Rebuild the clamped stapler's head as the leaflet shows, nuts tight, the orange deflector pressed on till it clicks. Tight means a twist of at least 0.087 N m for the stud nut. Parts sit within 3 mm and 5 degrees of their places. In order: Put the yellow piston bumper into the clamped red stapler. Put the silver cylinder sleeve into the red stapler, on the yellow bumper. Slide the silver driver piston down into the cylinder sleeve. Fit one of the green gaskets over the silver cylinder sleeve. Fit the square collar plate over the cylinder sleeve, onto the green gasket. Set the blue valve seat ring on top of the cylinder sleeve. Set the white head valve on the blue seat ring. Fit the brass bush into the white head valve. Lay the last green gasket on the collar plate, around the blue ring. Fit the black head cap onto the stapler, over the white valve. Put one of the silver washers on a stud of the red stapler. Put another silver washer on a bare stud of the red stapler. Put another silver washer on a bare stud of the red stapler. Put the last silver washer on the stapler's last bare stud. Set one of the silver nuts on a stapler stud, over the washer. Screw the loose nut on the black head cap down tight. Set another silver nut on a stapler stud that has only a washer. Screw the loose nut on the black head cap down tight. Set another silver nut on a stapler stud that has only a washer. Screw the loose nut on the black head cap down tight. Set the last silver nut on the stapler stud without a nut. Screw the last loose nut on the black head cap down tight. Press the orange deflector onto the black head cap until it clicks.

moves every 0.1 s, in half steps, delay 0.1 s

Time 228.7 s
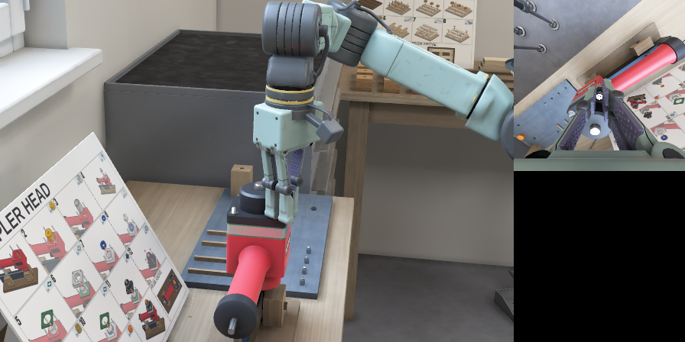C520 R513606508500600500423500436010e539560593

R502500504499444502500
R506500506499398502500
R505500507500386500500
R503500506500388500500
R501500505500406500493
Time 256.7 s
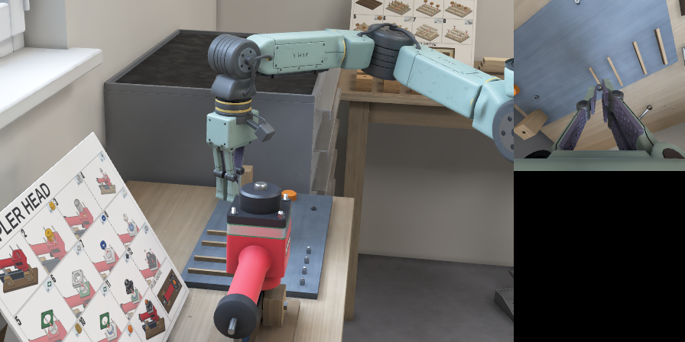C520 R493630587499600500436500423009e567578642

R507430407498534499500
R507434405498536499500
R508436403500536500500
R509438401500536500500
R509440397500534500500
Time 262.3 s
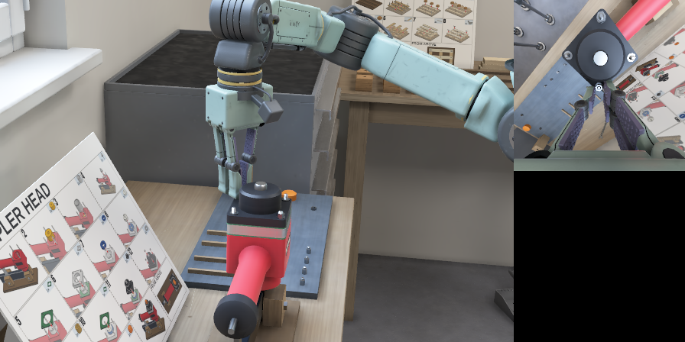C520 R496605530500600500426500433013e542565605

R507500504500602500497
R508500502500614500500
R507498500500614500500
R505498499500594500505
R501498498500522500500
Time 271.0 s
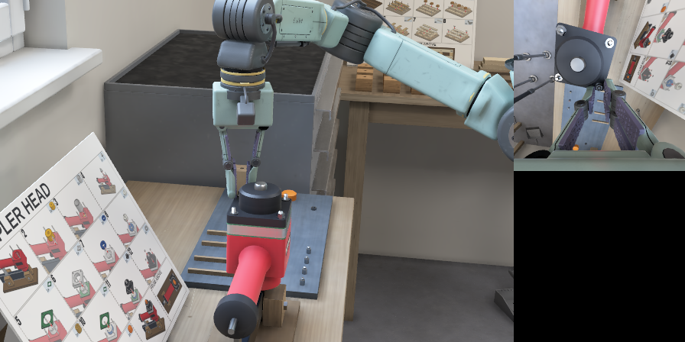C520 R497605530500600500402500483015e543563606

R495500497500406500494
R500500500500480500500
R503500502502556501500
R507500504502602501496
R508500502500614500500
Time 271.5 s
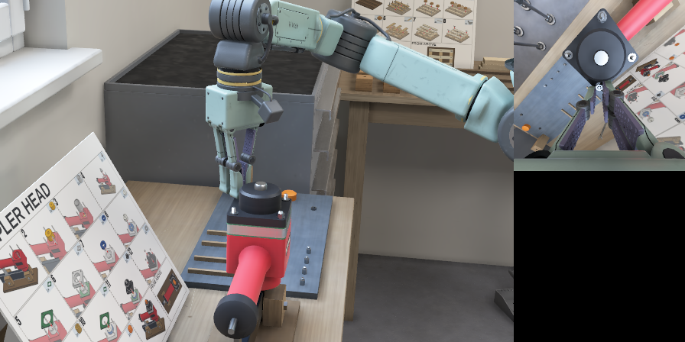C520 R497606530500600500417500445010e542566605

R509500501498614499500
R507500500500596500505
R501500498500520500500
R496500500500444500500
R493500500500400500500
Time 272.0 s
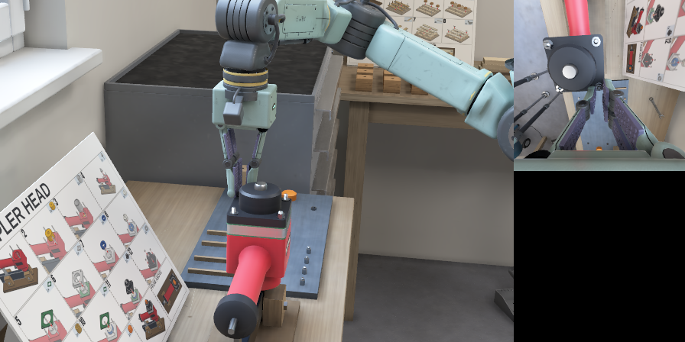C520 R498606530500600500401500517013e544560607

R491500499500388500500
R493500496500390500500
R495500497500406500494
R498500499500476500500
R503500502502556501500
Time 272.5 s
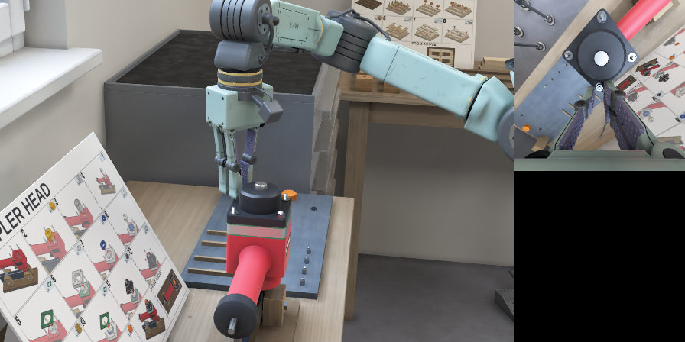C520 R497605530500600500426500433014e541567605

R507500504502602501496
R508500502500614500500
R509500501498612499500
R505500499500594500505
R501500498500524500500
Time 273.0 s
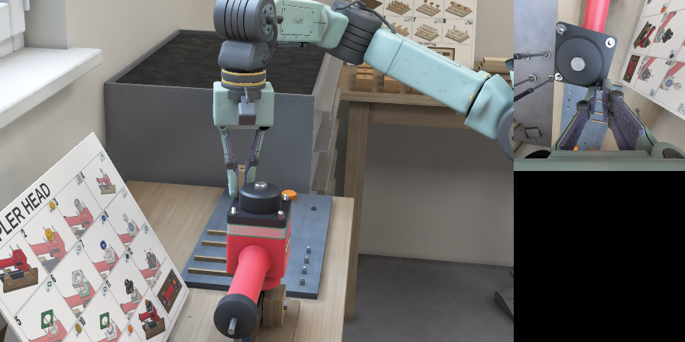C520 R498606531500600500400500502010e544562607

R496500500500446500500
R493500500500400500500
R491500499500388500500
R493500496500390500500
R495500497500408500493
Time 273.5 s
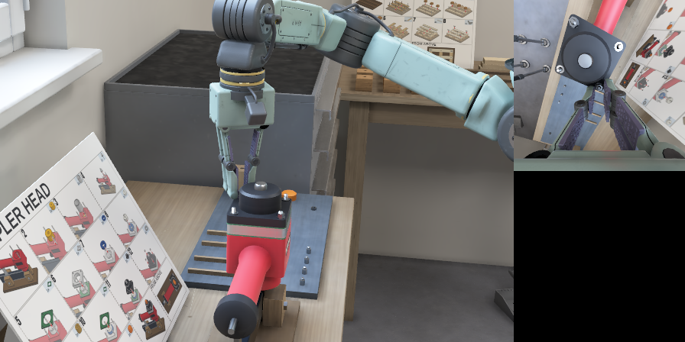C520 R497605530500600500407500462015e542565606

R498500499500476500500
R503500502500554500500
R507500504500602500500
R508500502500612500500
R509500501501612498497
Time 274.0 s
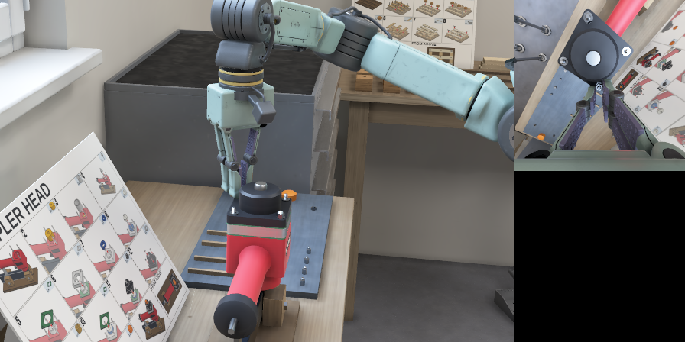C520 R497605531500600500407500463010e542565606

R507500500501596498505
R501500498500522500500
R496500500500444500500
R492500498500398500500
R492500498500384500500
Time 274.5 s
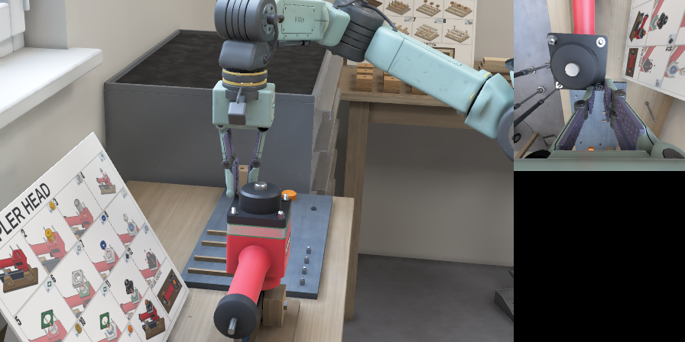C520 R498605530500600500400500503015e544562606

R492500498500388500500
R495500497500400500500
R497500498500438500500
R498502499500476500500
R500500500
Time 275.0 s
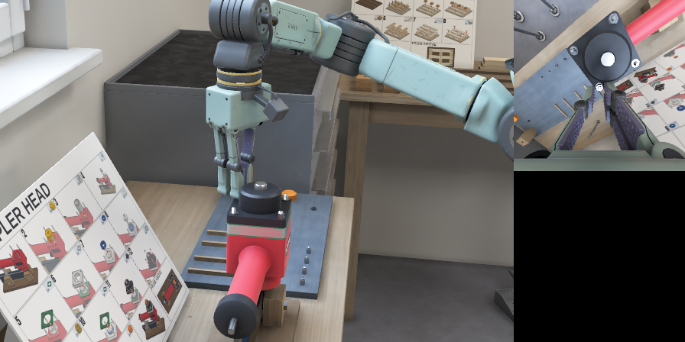C520 R496605530500600500434500425015e541568605

hold
R502500501500508500493
R503500502500542500500
R505500503500580500500
R507500504500604500500
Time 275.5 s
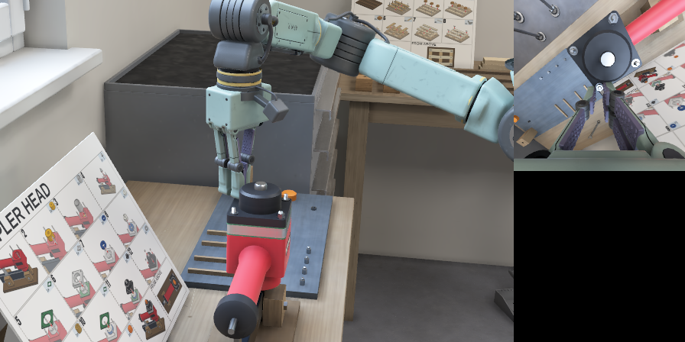C520 R496606530500600500427500432011e541567605

R508500502500612500500
R509498501500612500497
R507498500500594500505
R501498498500520500500
R496498500500444500500
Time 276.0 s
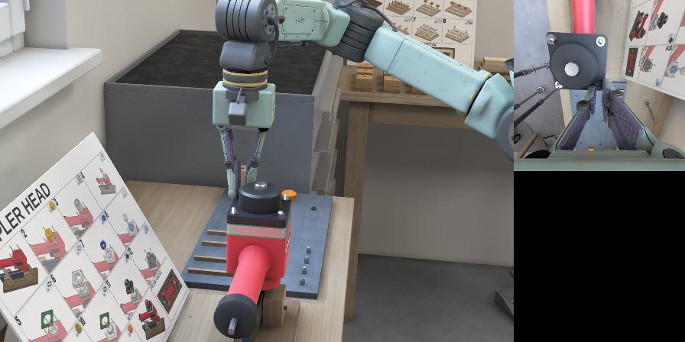C520 R498606531500600500402500519011e544561607

R493500500501398498500
R491502499501386498500
R493500496500390500500
R495500497500406500493
R500500500500478500500
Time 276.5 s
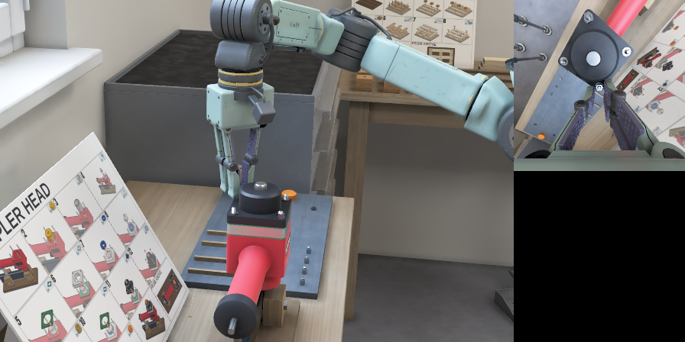C520 R497605530500600500416500445015e541566605

R503502502500556500500
R507502504500602500500
R508500502500614500500
R509500501500612500497
R507500500500594500505
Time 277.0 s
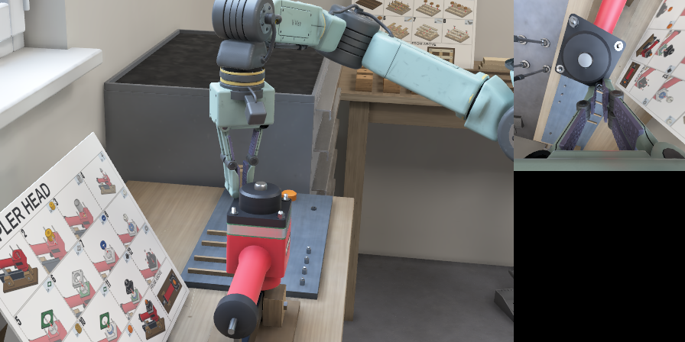C520 R497605531500600500401500483010e543564607

R501500498501522498500
R496500500501444498500
R494500499500400500500
R492500498500388500500
R492500498500386500500
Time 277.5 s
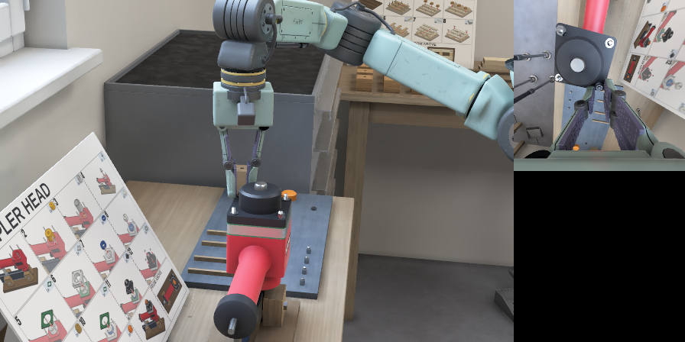C520 R498606530500600500401500484015e543564606

R493502496500404500493
R498500499500478500500
R503500502500556500500
R507498504500602500500
R508498502500616500500
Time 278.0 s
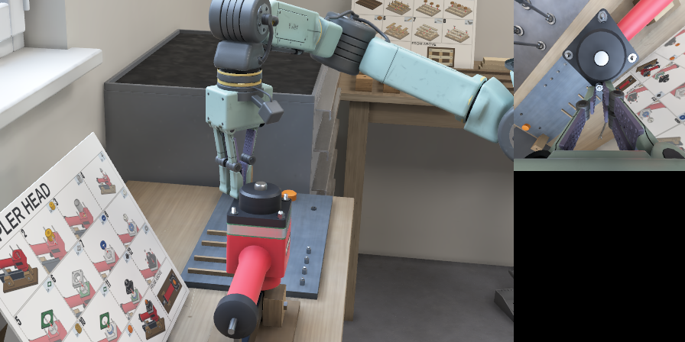C520 R497606530500600500417500445011e541567605

R509498501500614500497
R507498500500596500505
R501498498500522500500
R496498500500444500500
R493500500500398500500
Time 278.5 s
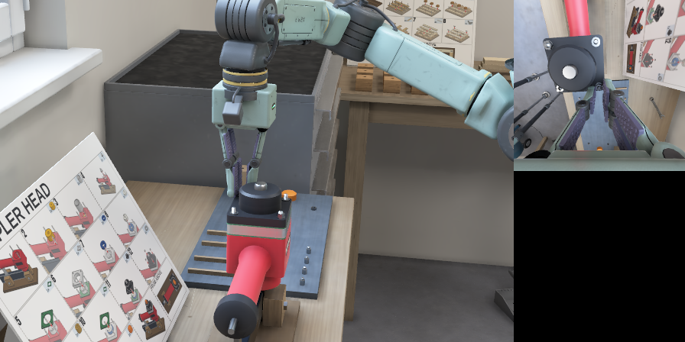C520 R498605530500600500402500518014e544561606

R492502498500388500500
R493500496500390500500
R495500497500406500493
R500500500500480500500
R503502502500554500500
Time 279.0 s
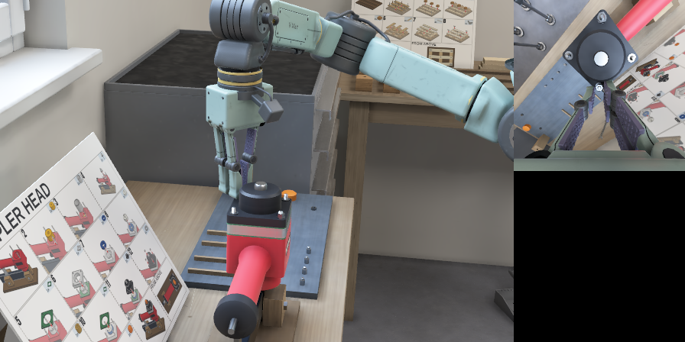C520 R497605530500600500426500433014e541568605

R507500504500600500500
R508500502500612500500
R509500501500614500497
R507500500500594500505
R501500498501520498500
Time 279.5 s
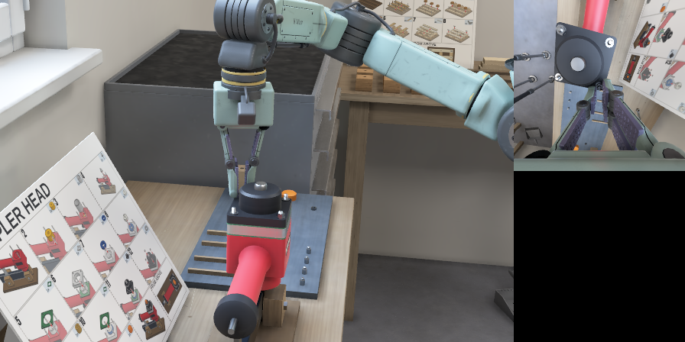C520 R498605531500600500400500503010e544563607

R496500500501444498500
R493500500500398500500
R492500498500388500500
R493500496500390500500
R495502497500408500493
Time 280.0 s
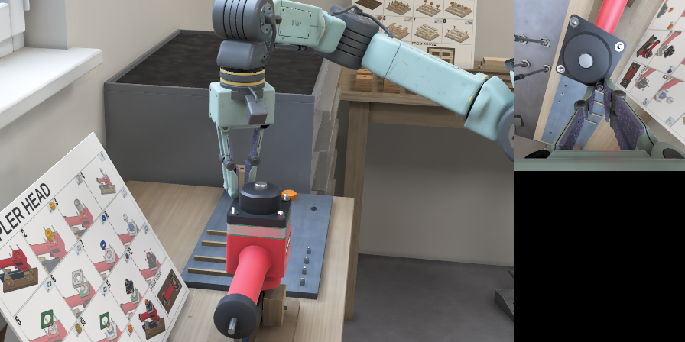C520 R497605530500600500407500462015e542565606

R498500499500480500500
R503500502500556500500
R507498504500602500500
R508498502500614500500
R509498501500610500497
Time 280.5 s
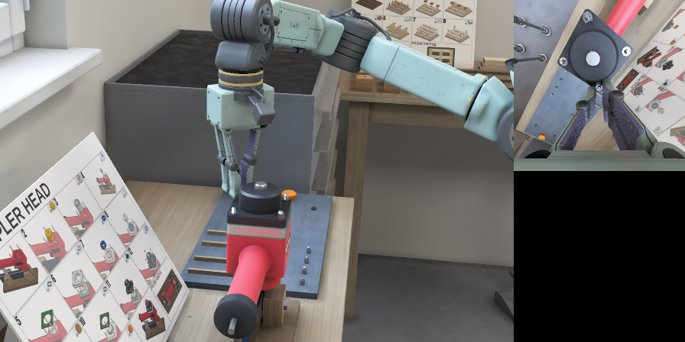C520 R497606530500600500407500464010e542566606

R507498500500592500505
R501498498500520500500
R496498500500444500500
R493500500500398500500
R492502498500386500500
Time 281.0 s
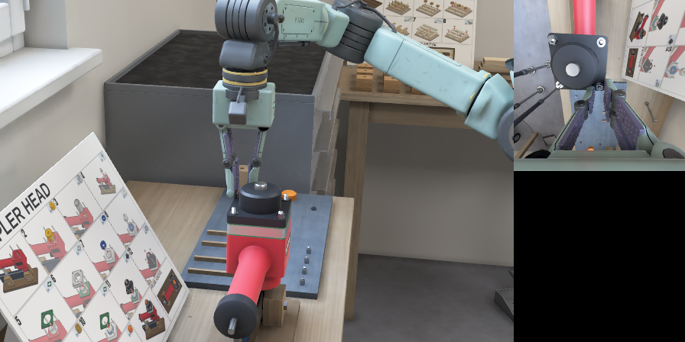C520 R498605530500600500400500503015e543563606

R493500496500386500500
R495500497500404500493
R498500499500476500500
R503500502500556500500
R507500504500602500500
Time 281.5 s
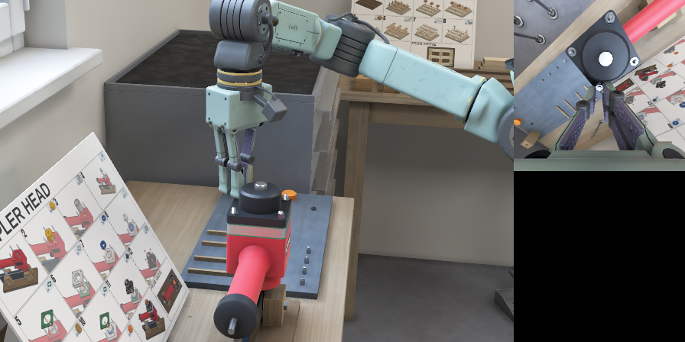C520 R496605530500600500426500433011e541568605

R508500502500612500500
R509500501500612500497
R507500500501594498505
R501500498501522498500
R496500500500444500500
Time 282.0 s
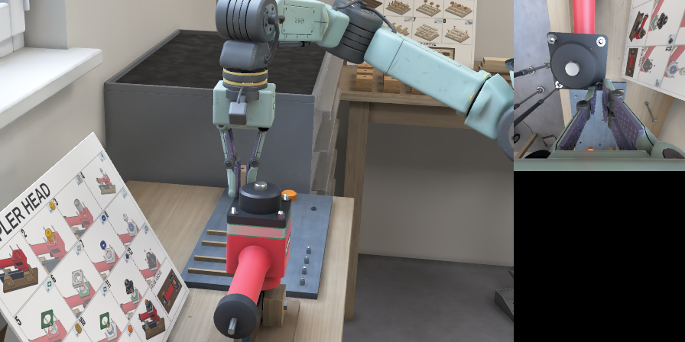C520 R498606530500600500402500519011e544562607

R493500500500398500500
R491500499500386500500
R492500498500388500500
R495500497500400500500
R498500496500436500500
